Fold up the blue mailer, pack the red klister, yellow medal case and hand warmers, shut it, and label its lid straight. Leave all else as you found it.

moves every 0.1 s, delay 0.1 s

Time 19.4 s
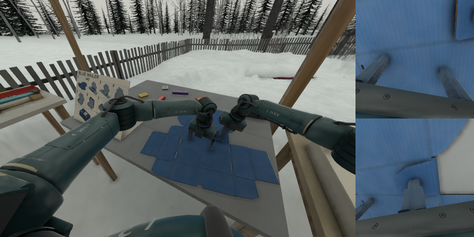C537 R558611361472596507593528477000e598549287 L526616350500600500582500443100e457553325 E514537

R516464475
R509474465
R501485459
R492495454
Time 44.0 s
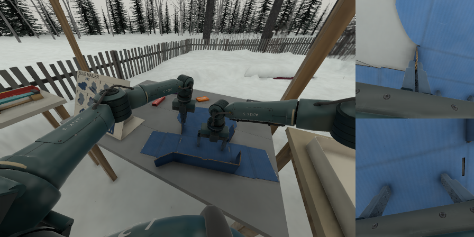C537 R539616344500600500597500477099e587535293 L506603379500600500597499477002e453546327 E514537

L494490481503501500500
L494491479502501500500
L494494477502501500500
L494496476502501500500
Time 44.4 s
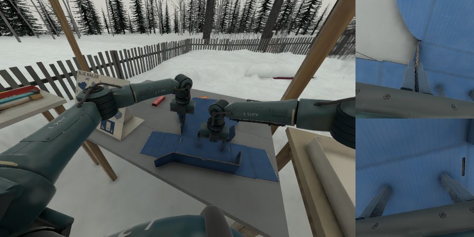C537 R539616344500600500597500478099e587534293 L504600372502600508598500478003e442545327 E514537

L494500476502502500500
L494503476502502500500e483496498
L494506476501501501500
L494509476501501501500
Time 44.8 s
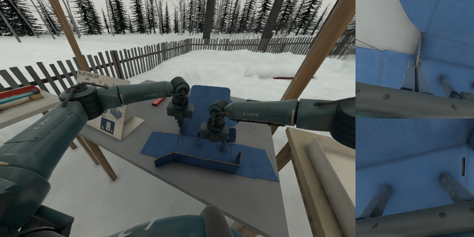C537 R539616344500600500598500478099e587535293 L502599364505599515598499478003e432543325 E514537

L494513477501501501500
L495516478502501500500
L495519480502501500500
L496521483501501500500
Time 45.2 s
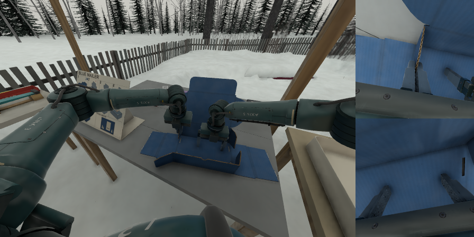C537 R539616344500600500598500478099e587535293 L500602355506597522597500477003e426544324 E514537

L497517489
hold
L500508498
hold
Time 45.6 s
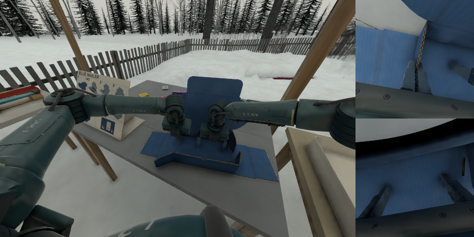C537 R539616344500600500598500478099e587535293 L499606351506597525597500477003e424546324 E514537

hold
hold
R501514500499501500460 L500507499498500500500
R501497499499501500460 L500510499501500499500
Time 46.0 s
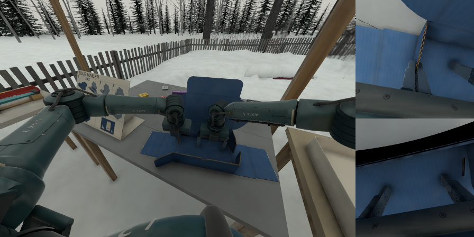C537 R539616344500600500598500478099e587535293 L499606351506597525597500477002e424546324 E514537

R500478498500501499460 L499513498505500499500
R499459498501500500469 L499514497507500498500
R499453496e505471492 L499513496507500498500
R502456494501500500500 L499511497
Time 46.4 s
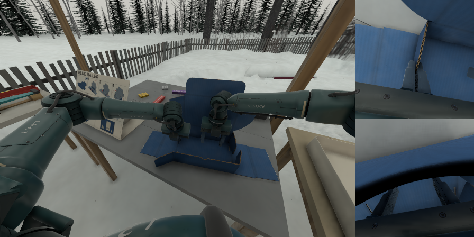C538 R539604342500600500597500478064e588529291 L499608350508593535597500477002e422547322 E514537

R506462492502501499500
R516474484506500498500 L499507500498500500500
R525487477511500497500
R531495472514500497500
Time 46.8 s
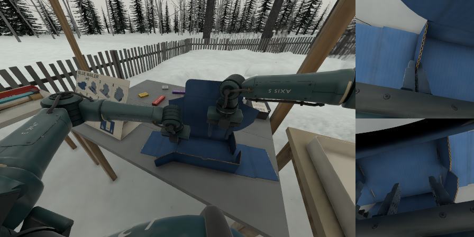C538 R544590337502600508597499477055e594518285 L499609349509592537597500477002e421548322 E514537

R532498471514500497500
R533499469514499496500
R531498471513499496500
R518499482508500498500
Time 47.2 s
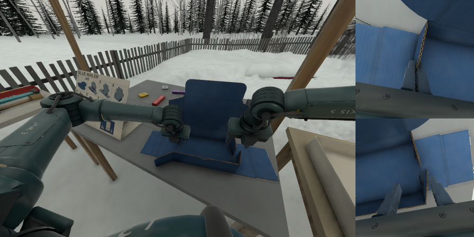C538 R557588324507595529597499478055e610513270 L499609349509592537597500477002e421548322 E514537

Re505497492
hold
hold
R500501500
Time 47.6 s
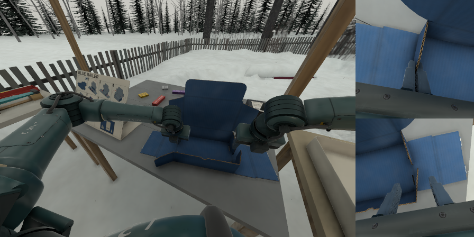C538 R560588321508594534597499477055e615512264 L499609349509592537597500477002e421548322 E514537

hold
R500513501501500500490
R501534504505499499500
R501551505506499499500
R501554506
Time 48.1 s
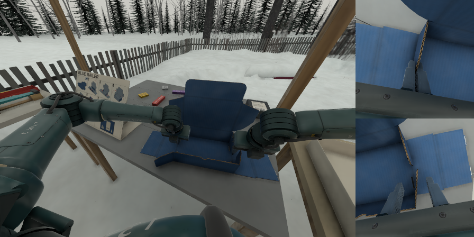C538 R561597322509592538598499478045e615515266 L499609349509592537597500477002e421548322 E514537

R501544510e494522517
R503526519
R503513525
R504509527
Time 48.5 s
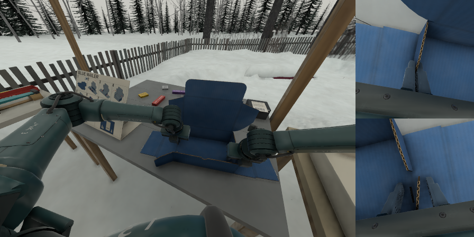C538 R561613328509592539598500478045e613524273 L499609349509592537597500477002e421548322 E514537

R501507521500500500469
R497505511
R496505504
hold
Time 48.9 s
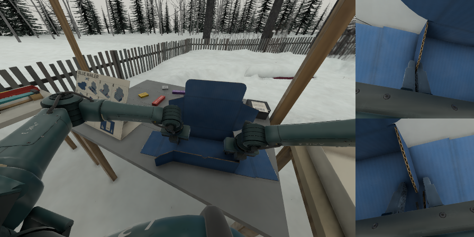C537 R561614335508592539598500478029e610527276 L499609349509592537597500477002e421548322 E514537

R502505500500500500475
hold
hold
hold
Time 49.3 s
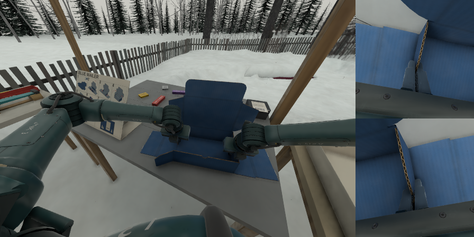C537 R561614335509592539598500478003e610527277 L499609350509592537597500477002e421548322 E514537

hold
hold
L500507499499500500518
hold
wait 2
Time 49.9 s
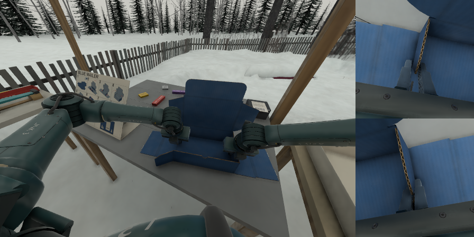C538 R561614335509592539598500478003e610527276 L499610349508593537597500477019e421548322 E514537

L500500501
hold
L499489500496500501500
L498469498491500503500
L497457494489500502489
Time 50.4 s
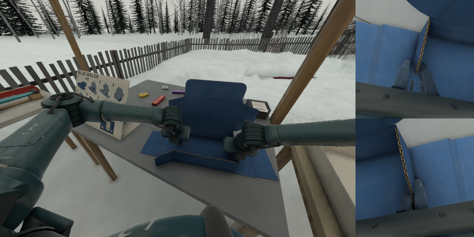C538 R561614335509592539598500478003e610527276 L498609349508594534597500477020e421547322 E514537

L495459486489500501500
L492471475492501498500
L490484462496502494500
L489495453498502491500
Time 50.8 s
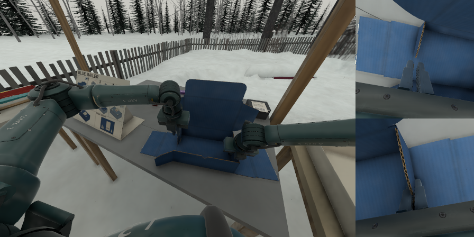C538 R561614335509592539598500478003e610527276 L497592343508597521597497477009e419540321 E514537

L488498449499502490500
L489501451499502490500e469504484
L490506456499502490500e472505483
L492520465499502491500e476512483
